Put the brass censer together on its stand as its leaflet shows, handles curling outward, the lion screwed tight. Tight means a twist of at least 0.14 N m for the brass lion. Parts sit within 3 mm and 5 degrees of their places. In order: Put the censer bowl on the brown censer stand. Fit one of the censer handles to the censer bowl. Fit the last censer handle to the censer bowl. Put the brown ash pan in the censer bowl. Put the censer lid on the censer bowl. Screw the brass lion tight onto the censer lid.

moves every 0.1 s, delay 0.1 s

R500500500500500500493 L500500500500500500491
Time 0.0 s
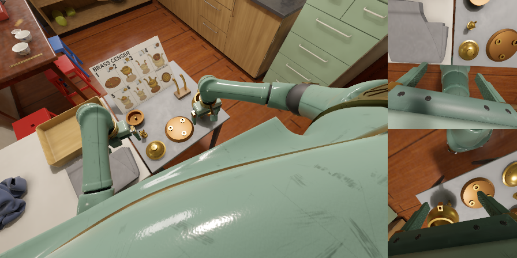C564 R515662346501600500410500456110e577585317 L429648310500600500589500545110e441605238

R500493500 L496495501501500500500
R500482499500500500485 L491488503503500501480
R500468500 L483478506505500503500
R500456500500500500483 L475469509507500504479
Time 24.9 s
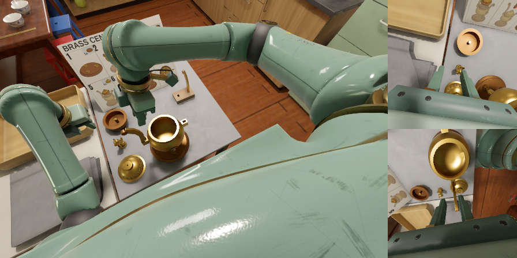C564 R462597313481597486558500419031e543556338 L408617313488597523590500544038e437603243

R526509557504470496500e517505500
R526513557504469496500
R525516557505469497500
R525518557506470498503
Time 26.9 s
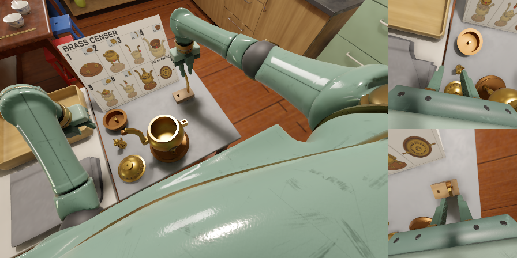C564 R493632385501600500589499545025e541569332 L408618313488597523590500544038e437603242

R500531499
R500523500
R500512500
hold
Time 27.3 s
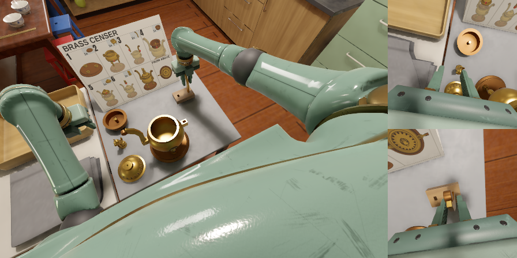C564 R494645385501600499589499545022e536570330 L408618313488597523590500544038e437603242

hold
hold
hold
R500500500501500500478
hold
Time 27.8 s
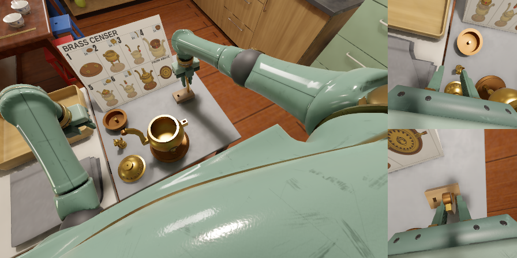C564 R493645385501600500589499546022e536571330 L408618313488597523590500544038e437603242

hold
hold
R500493500
R499481500
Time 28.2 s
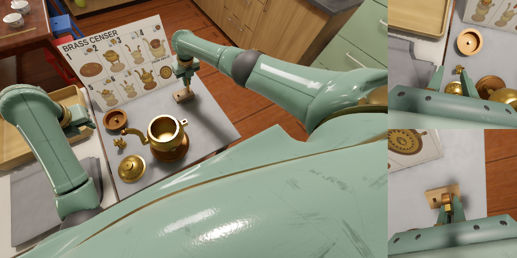C564 R493644385501600500589499545008e537571330 L408618313488597523590500544038e437603242

R500473500
R500474500
R500482500499500500500
R500491500
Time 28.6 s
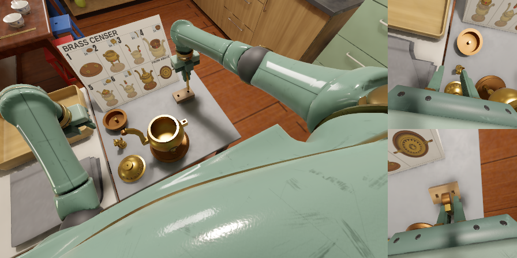C564 R493635385501600501589499546008e541569332 L408618313488597523590500544038e437603242

R500497500
hold
hold
R500494490501507501500 L501502503499510500500
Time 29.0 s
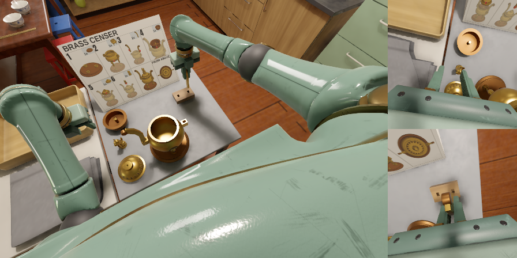C564 R493634385501600500589499546008e541569332 L408618313488597523590500544038e437603242

R500488478501516501500 L502506507497523499500
R501481465501526500500 L504509511496535499500
R500475454501534500500 L504511514495544499500
R500472448501538500500 L503512515494548500500
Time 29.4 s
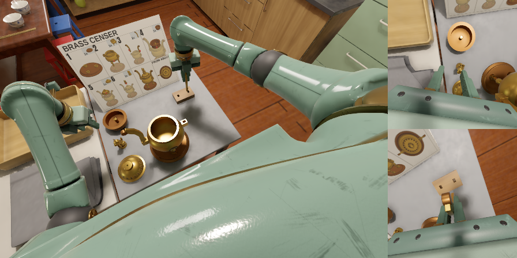C564 R493626371500600503600499510008e554573331 L409622318500598519600501495038e427600244

R501472447500539500500e523491504 L503511515494549502500
R501471446501539500500 L502511515495551503500
R501472446500539499500 L502511515496550503500
R501474445500539499500 L501512515496549504500
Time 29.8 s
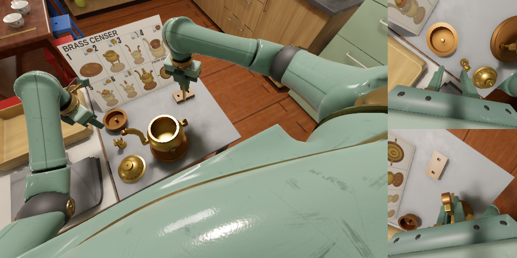C564 R493614347502600506588501452008e562568334 L410627325506600507568501427038e417593252

R501477447500537498500 L500512516497550506500
R501486453500532498500 L500512516499551507500
R501496462499525498500 L500512516500550507500
R501505477499517499500 L500513516501550506500
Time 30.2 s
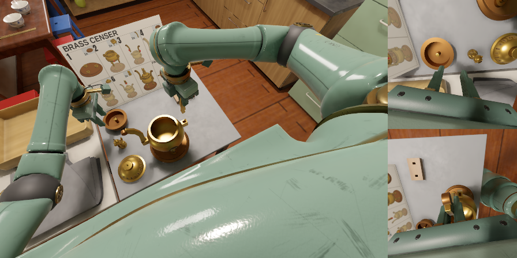C564 R493608327507600505555500417008e560559338 L410633332499600500498500400038e415586259

R500511489500511500500 L500514517503551506500
R500508496500506500500 L500515516504550506500
L500517514505550506500
L500516512506547505500
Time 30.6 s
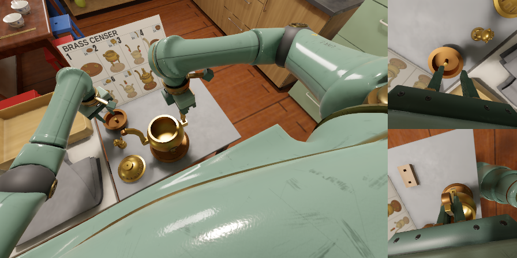C564 R493611325508600504546500411008e559560337 L410640339492599508429500430038e413582262

L501515509506541503500
L501513506505530502500
L501510504503518501500
L501506502502509500500
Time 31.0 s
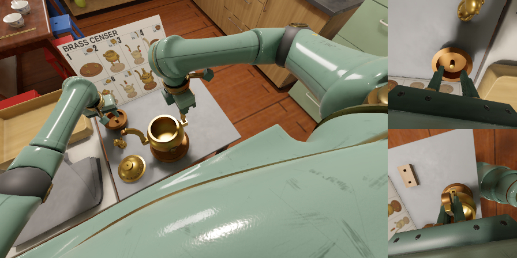C564 R493611325508600504546500411008e559560337 L410646342495598516405500469038e412583261

L501501500501502500500
hold
hold
R501503499 L499511502500500500495
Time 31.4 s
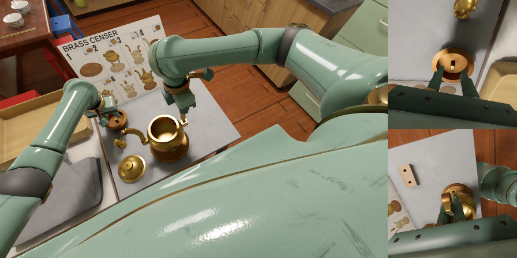C564 R493611325508600504546500411008e559560337 L410647342495598517404500471038e412583260

R502507499499500499500 L498523504500500500490
R502507499 L498524504
R500505499 L498519503
R500507499 L499510501
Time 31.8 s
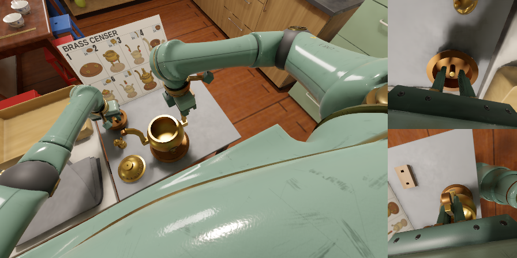C564 R493614324509600503546499411008e559562336 L409657343495598517404500471028e416581265

R500509499e501511496
R500509499
R500507499
R500503499
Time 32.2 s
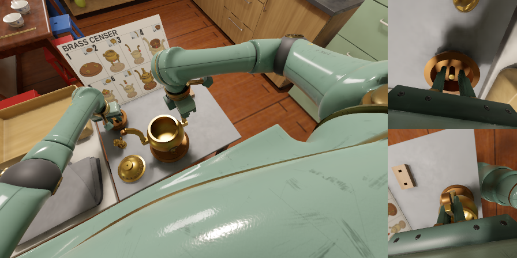C564 R493617324509600503546499411008e559565335 L409657343495598517404500471028e417582265

R500502499
hold
L500500500500500500472
hold
hold
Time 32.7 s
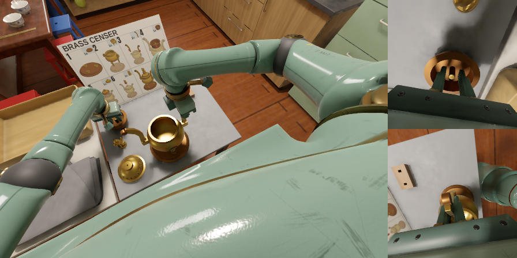C564 R493617324509600503546499411008e559565335 L409657343495598517404500471013e417582265

hold
L500493500
L500481500
L500474500
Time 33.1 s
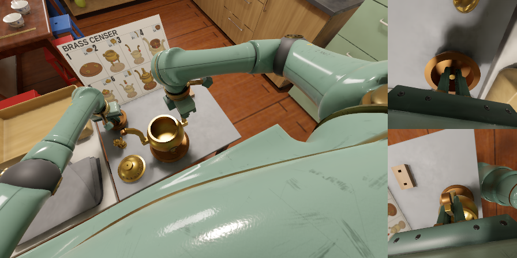C564 R493617324509600503546499411008e559565335 L409655343495598517404500471013e415582263

L500474500
L500481500
hold
hold
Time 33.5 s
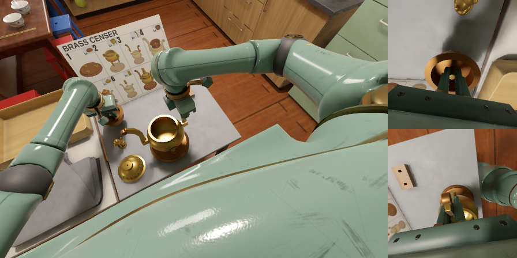C564 R493617324509600503546499411008e559565335 L409646343495598517404500471013e412582262

hold
hold
L500498500
R500502499500500500520
hold
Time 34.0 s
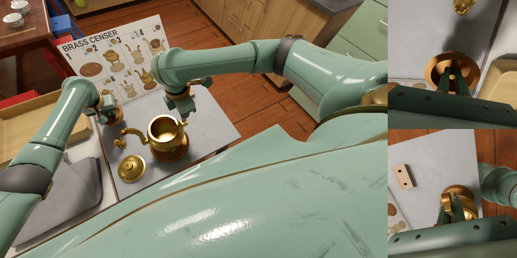C564 R493617324509600503546499411019e559565335 L409646343495598517404500471013e412582262

hold
hold
R500498499 L502497499500501500500
R499487499 L506491495500506500500
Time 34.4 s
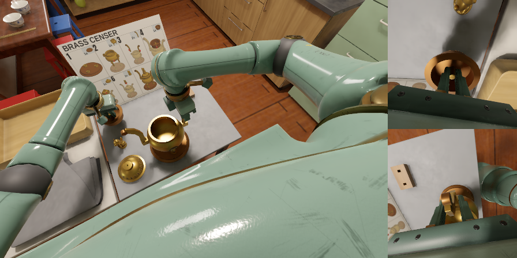C564 R493618324509600503546499411028e559565335 L410645343495598517404500472013e412582262

R498473499 L513482491500512500500
R497461498 L522470486500520500500
R498454498 L532461484500527500500
R506461502 L538458486500531500500
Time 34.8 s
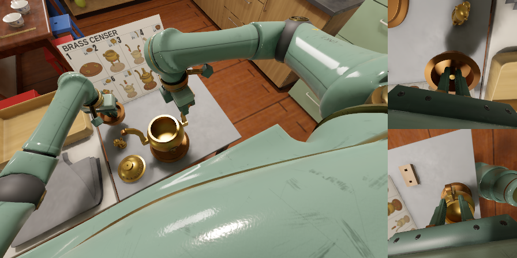C564 R492602324509600504546499411028e557553340 L419633338500598519400500500013e407584256

R517475508e517483503 L543459489499533500500
R533494516e536499496 L548462493499533500500
R547510523e552509489 L552465495499532500500
R551524525 L556472493499532500500
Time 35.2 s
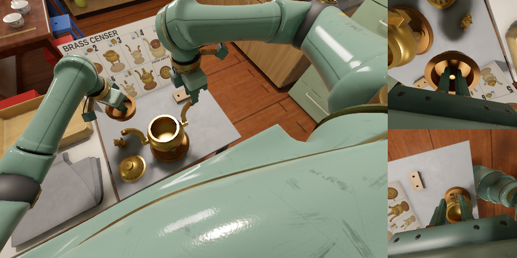C564 R508600332508600503546499411028e572551338 L443615334509598516415499553013e408581260

R549532524 L557479489500532499500
R543535521 L554486480500532499500
R536533517 L551493472500532500500e516505505
R525526512 L544500469500529500500
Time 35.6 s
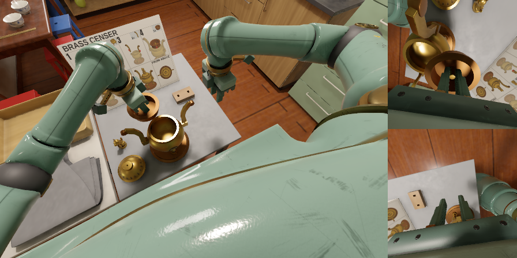C564 R525613340509600503546498411028e591557328 L463611326514598511445498584013e415581264

R516518508 L534506470499524499500
R507508504 L520510479499517499500
R501502500 L509512488499510500500
L504508495500505500500
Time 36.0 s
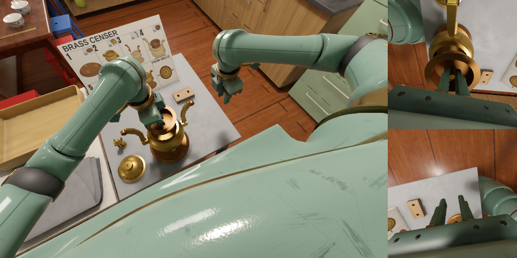C564 R529618342509600503546499411028e595558325 L473616316517598506471499596013e418585262

hold
L500499500500500500500
R500499500
L500499499
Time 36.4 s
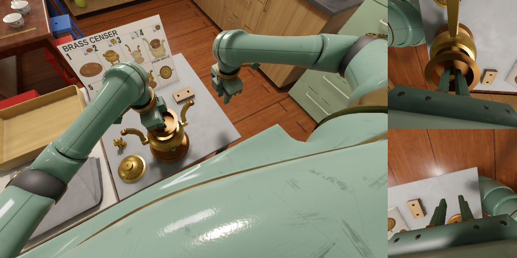C564 R529618342509600503546499411028e595558325 L473616316517598506471499596013e418585262

hold
L500500499
L499503498
L498505498
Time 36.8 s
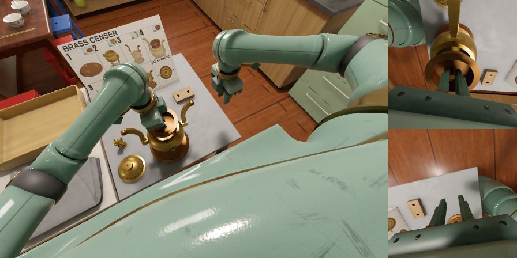C564 R529618342509600503546499411028e595558325 L473617316517598506471499596013e418586261

L499505498
L500508499
L500515500
L500518500e508512490
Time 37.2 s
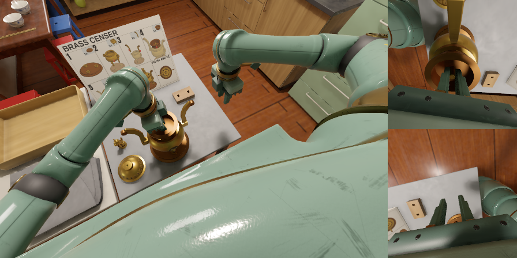C564 R529618342509600503546499411028e595558325 L473622316517598506471499596013e419588259

L500518499
L501512499
L500505499
hold
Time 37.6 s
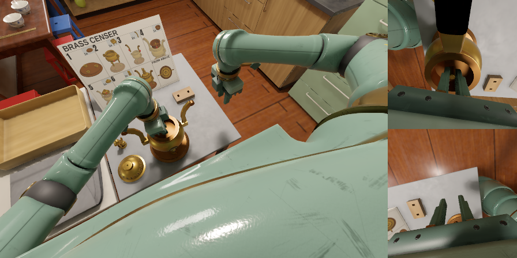C564 R529618342509600503546499411028e595558325 L473627316517598506471499596013e421591257

hold
L500502499500500500517
hold
hold
hold
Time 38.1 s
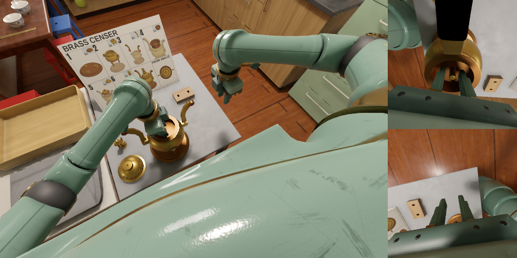C564 R529618342509600503546499411028e595558325 L473627315517598505471500596030e421591256

L499493499
L497482499
L496475497500498500500
L497474494500494500500
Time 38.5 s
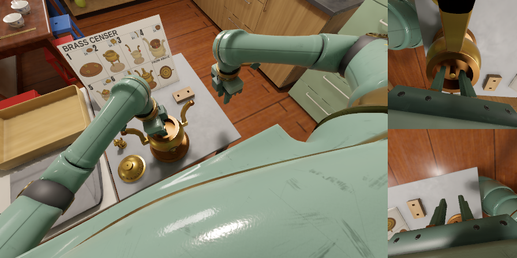C564 R529618342509600503546499411028e595558325 L472622315517598506471499596030e418588258

L501479483500486500509
L507485467499475500500e485498493
L503494456499468500508e482501485
L493503453499465500500e477503477
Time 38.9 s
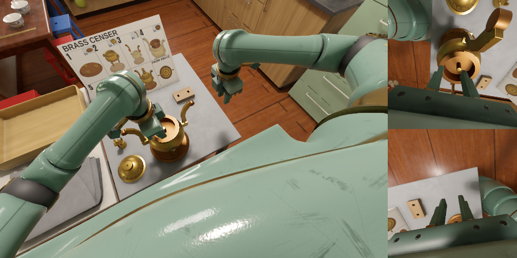C564 R529618342509600503546499411028e595558325 L473614305515598511445499583047e411587255

L476511459499463500509e472504468
L458518470499461500500e470505457
L448523481499460500504e472505451
L445527489499459500500e477503452
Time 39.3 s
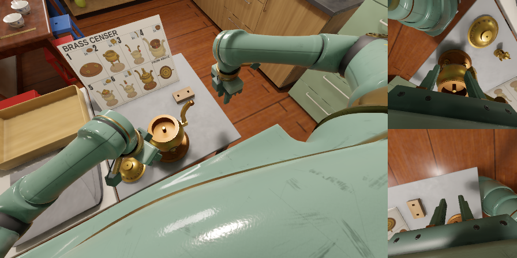C564 R529618342509600503546499411028e595558325 L457621289506598518405500532060e398589237

L449531493499461501500e485502457
L457533494499465501500e493503464
L470530495500472501500
L484525497500481501500
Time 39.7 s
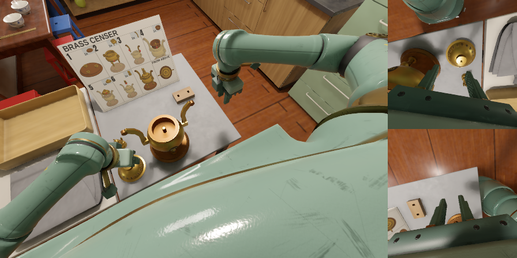C564 R529618342509600503546499411028e595558325 L439634287497598517401500484060e394590222

L494516499500490500500
L499507500
hold
hold
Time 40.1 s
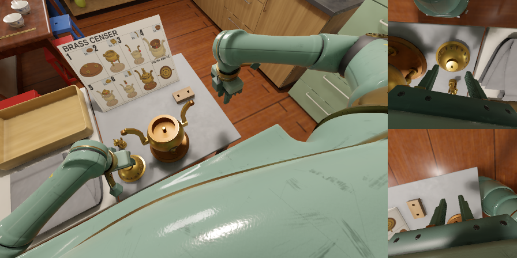C564 R529618342509600503546499411028e595558325 L436639286495598517404500471060e395591220

hold
hold
hold
L501499500
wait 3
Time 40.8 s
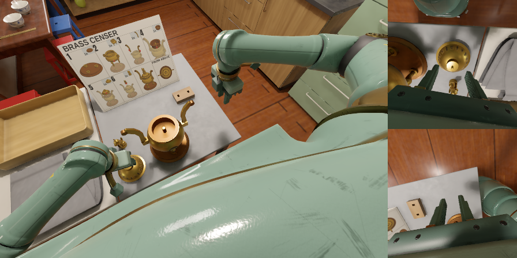C564 R529618342509600503546499411028e595558325 L436639286495598517404500471060e395591220

L498511503500500501493
L497522506500500501488
L498524505
L498519504
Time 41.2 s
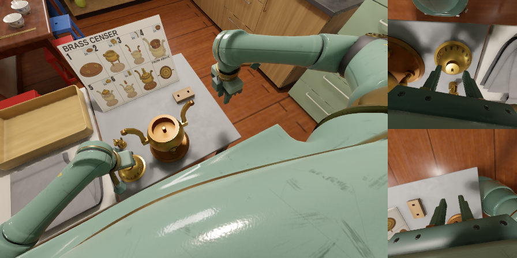C564 R529618342509600503546499411028e595558325 L436648289494598516404499471048e397593220

L499511502
hold
hold
hold
L500500499500500500460
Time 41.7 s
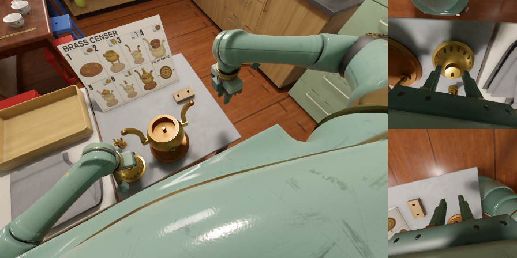C564 R529618342509600503546499411028e595558325 L435650289494598517404499471048e397593220

L500500499500500500460
L500499500500500500460
L500499500500500500490
L500497500501500500490
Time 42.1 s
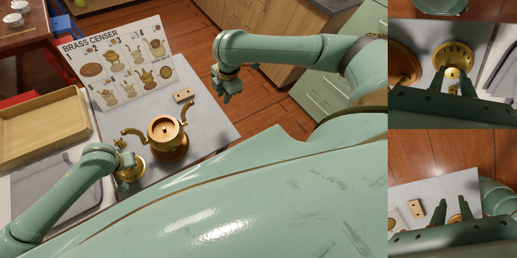C564 R529618342509600503546499411028e595558325 L435650289494598517404499471033e397593220

L500487500501500500490
L500476500500500500500
L500473500
L500476500
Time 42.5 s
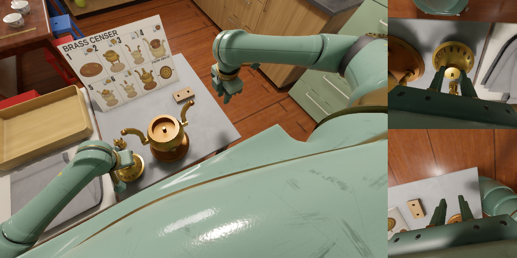C564 R529618342509600503546499411028e595558325 L435642289494598517404499471033e395592221

L500486500
hold
hold
L508491496e504503501
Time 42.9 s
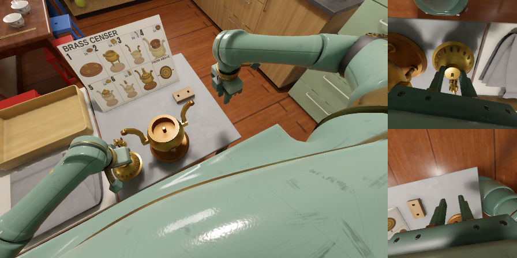C564 R529618342509600503546499411028e595558325 L435639289494598517404499471033e395591222

L517481492
L528471490
L537463490
L542459492e507492546
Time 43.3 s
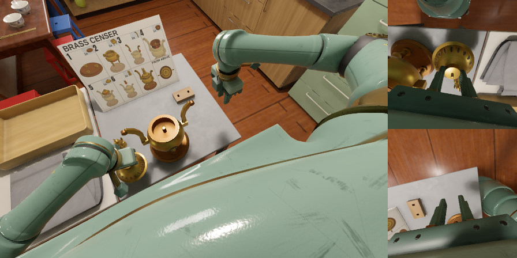C564 R529618342509600503546499411028e595558325 L447627285494598517404499471033e398592229

L545457496500501499500e499469569
L545457503e499446585
L541459509498500500500e512442579
L537463520
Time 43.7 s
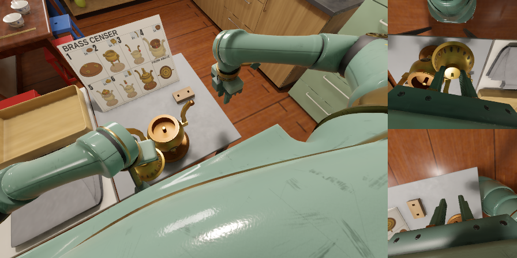C564 R529618342509600503546499411028e595558325 L466609285494598517404499471033e401573261

L533467532
L521478544
L508490552e521503511
L497503550
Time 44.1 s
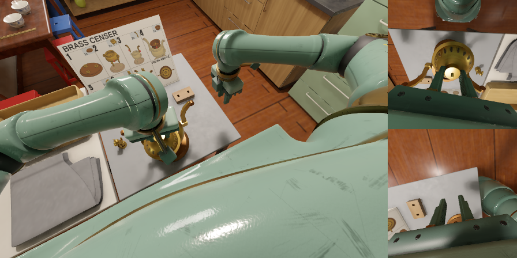C564 R529618342509600503546499411028e595558325 L476600304494599515404499471033e412565274

L490513541
L491516525
L495514511
L498508503
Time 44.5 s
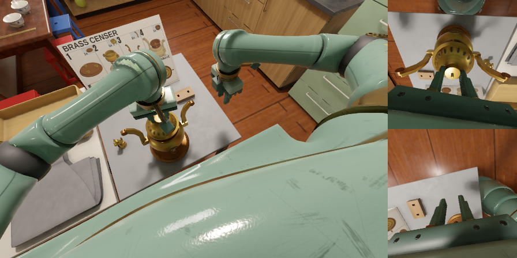C564 R529618342509600503546499411028e595558325 L473606316495599516404499471033e417573271

L499502500
hold
hold
L500502499496500499500
L501504499493499498500
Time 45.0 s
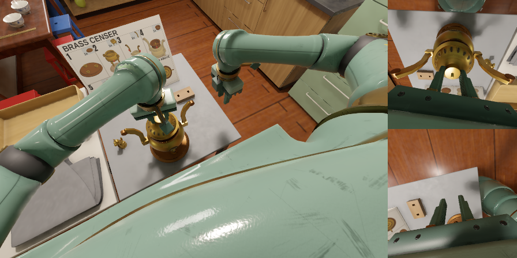C564 R529618342509600503546499411028e595558325 L472607316495599515404499471033e417574271

L501503500
L500502500499500500500
L499501501
L499500502
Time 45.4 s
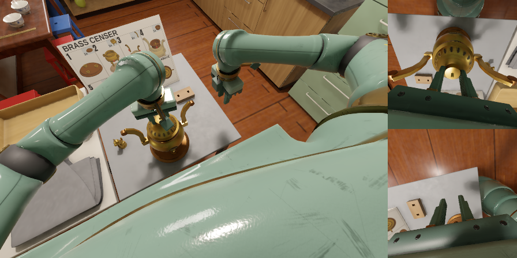C564 R529618342509600503546499411028e595558325 L472609316496599510404499471033e417574271

L500501501502500500500
L501502498505500501500e502509494
L501503497505500501500
L501505497503500501500
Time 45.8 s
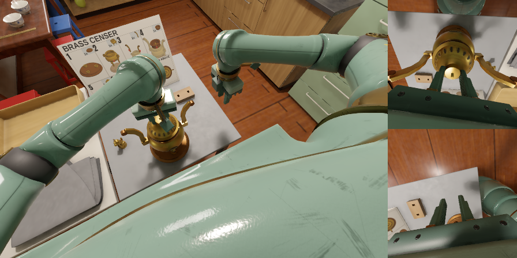C564 R529618342509600503546499411028e595558325 L472611316495599515404500471033e418578269

hold
hold
hold
L499502499500500500519
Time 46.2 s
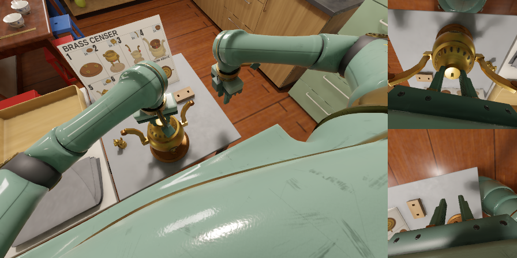C564 R529618342509600503546499411028e595558325 L473612316495599516404500471033e418578268

hold
hold
L500499500
L501493499
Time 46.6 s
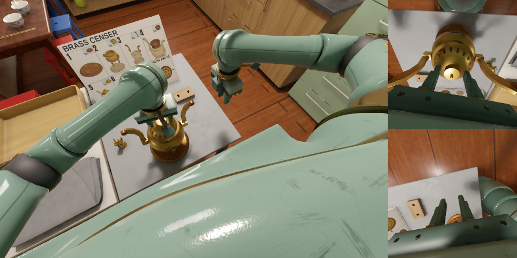C564 R529618342509600503546499411028e595558325 L473612316495599516404500471052e418579268

L501482497
L499476497500497500500
L495477501499491500500
L482485508498482499505
